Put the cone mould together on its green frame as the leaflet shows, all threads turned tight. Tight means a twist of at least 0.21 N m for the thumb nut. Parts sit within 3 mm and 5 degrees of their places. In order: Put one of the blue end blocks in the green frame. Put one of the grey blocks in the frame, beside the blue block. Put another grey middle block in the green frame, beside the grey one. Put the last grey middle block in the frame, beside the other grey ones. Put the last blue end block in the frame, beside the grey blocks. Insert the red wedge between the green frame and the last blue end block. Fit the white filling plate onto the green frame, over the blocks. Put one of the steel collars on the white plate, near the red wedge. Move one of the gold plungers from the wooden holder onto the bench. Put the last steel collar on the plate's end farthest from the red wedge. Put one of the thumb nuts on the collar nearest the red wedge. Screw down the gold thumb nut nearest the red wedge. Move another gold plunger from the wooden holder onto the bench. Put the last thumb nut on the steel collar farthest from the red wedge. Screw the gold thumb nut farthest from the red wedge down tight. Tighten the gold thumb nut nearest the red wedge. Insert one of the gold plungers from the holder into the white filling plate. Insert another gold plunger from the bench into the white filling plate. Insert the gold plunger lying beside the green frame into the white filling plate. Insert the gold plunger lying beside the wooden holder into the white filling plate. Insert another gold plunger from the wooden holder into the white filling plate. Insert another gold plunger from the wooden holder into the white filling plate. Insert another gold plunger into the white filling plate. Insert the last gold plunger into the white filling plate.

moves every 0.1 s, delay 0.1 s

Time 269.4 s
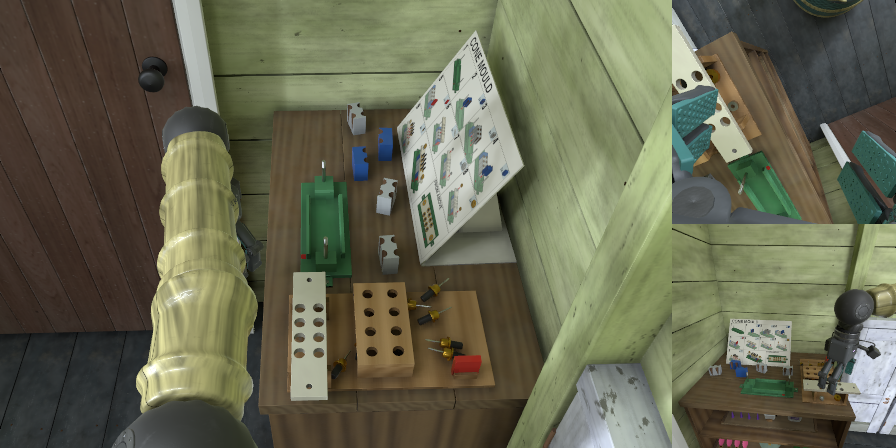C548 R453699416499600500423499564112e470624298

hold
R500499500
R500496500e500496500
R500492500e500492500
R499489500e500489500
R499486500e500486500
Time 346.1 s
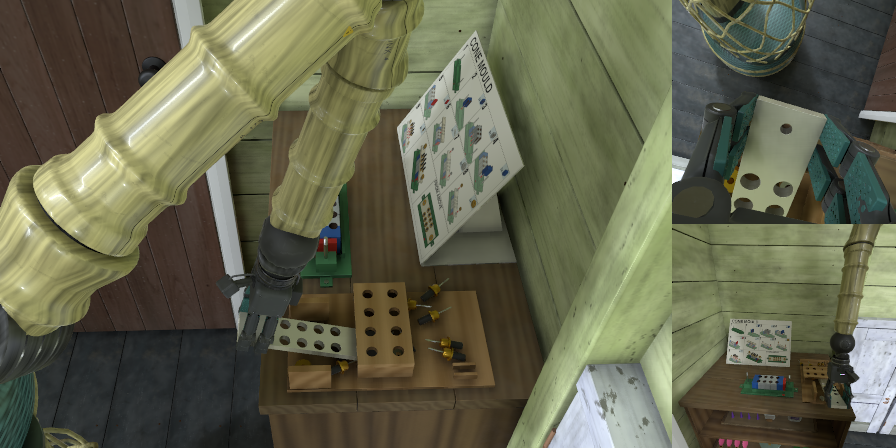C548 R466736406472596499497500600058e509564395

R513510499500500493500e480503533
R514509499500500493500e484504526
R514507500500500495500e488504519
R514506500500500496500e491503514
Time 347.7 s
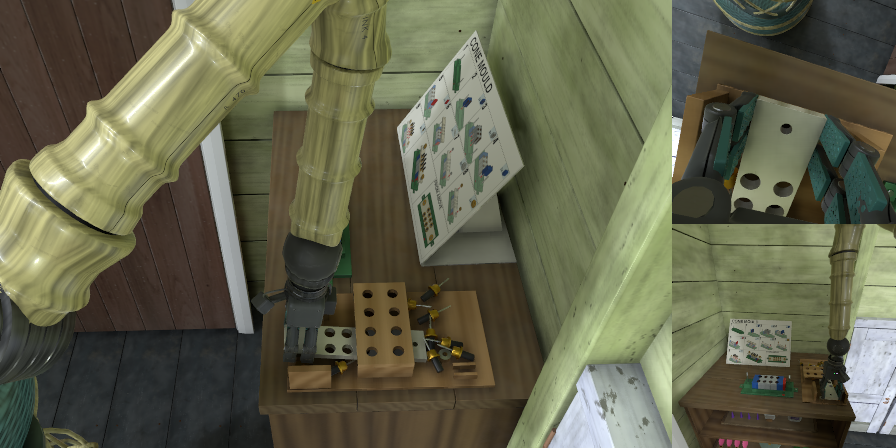C548 R484744406488599500498500600058e501568412

hold
hold
hold
hold
R502499503500499499500
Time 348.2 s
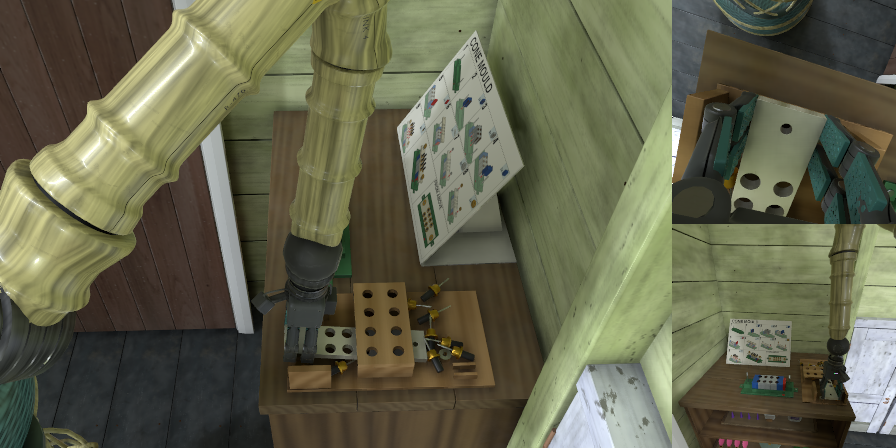C548 R484744406488599500498500600058e501568412

R505499505500498499500
R508500505500497499500
R509501504500497498500
R510501504500498498500
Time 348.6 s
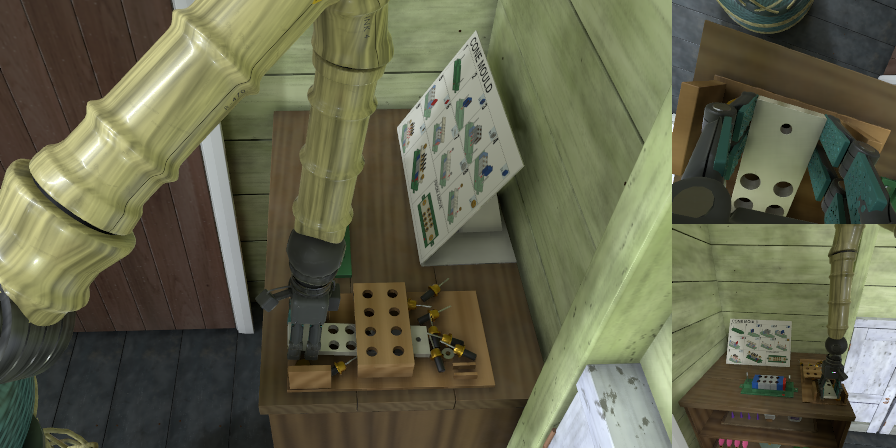C548 R486744408488599499495500600058e501568411

R510501504500498498500
R511501503500498498500
R512501502500497498500
R513501501
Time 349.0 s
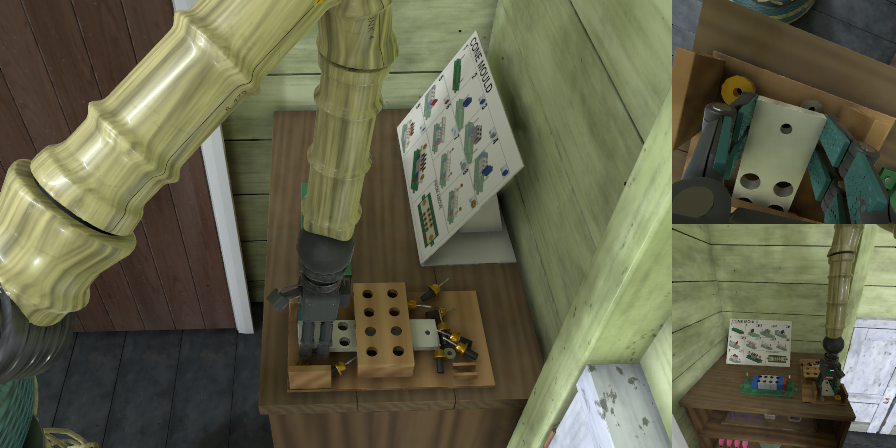C548 R490745409490600499492500600058e502568411

R513501501501498499500
R513501501501498498500
R513500500500498498500
R510500500
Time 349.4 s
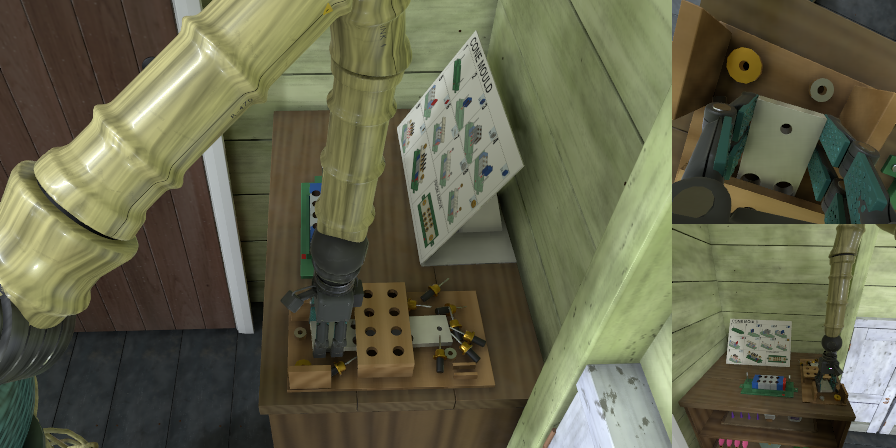C548 R496746410492600499489500599058e504569408

R507500500500499499500
R504499500
R501499500
hold
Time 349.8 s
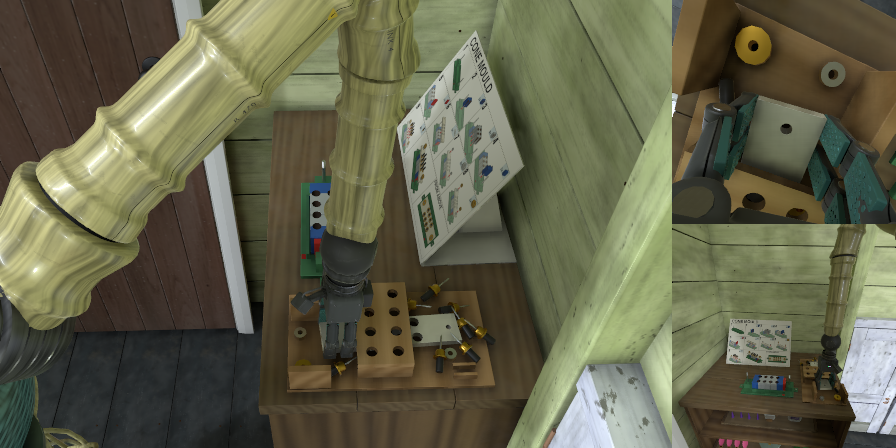C548 R500746409492600499487500599058e506569406

hold
hold
hold
R491498499500500500500
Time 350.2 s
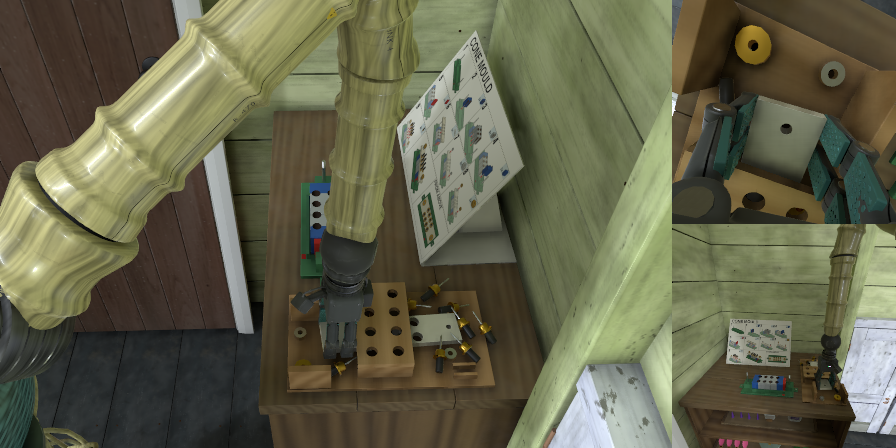C548 R500746409492600499487500599058e506569407

R482497498
R472495496500500501500
R464494495499500502500
R463492494499500503500e485496513
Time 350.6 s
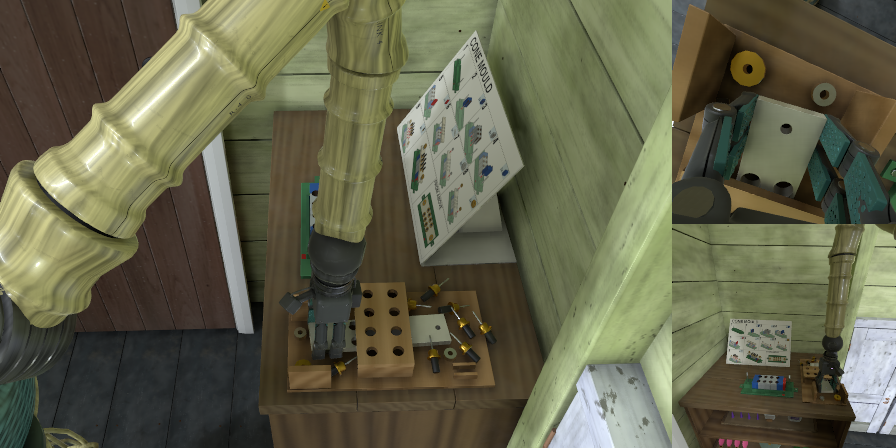C548 R493746409491600499487500599058e503568410

R463491494500500504500e489495507
R464489495500500505500e497493496
R464486495499500507500e505492486
R466482495499500509500
